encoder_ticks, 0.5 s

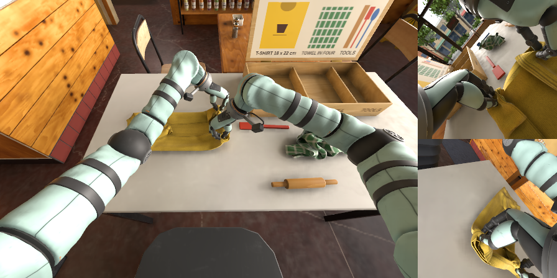R joints 66 41 -51 102 105 -87 0, 475 -44 827, 0 -13 -99, 1 99 -13, 0, tips 13 35 102, 17 47 105, 3 47 104. L joints 72 4 -12 50 88 -101 -29, 604 -44 827, 0 -8 -100, 0 100 -8, 2, tips 12 -27 106, 21 -41 105, 4 -41 107. Torso joints 179. Base. Head 0 46. Camera 180 -1 1281, 53 0 -85, 0 -100 0
2802,2517,1466,3203,3246,1058,2051,0,13,35,102,17,47,105,3,47,104,2863,2097,1916,2619,3050,898,1714,2,12,-27,106,21,-41,105,4,-41,107,179,0,0,2048,2047,2570

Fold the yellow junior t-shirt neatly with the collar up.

2836,2506,1453,3198,3259,1040,2085,0,14,43,99,17,41,102,3,45,103,2857,2110,1926,2645,3074,874,1731,0,14,-47,99,17,-31,100,4,-33,102,179,0,0,2048,2048,2570
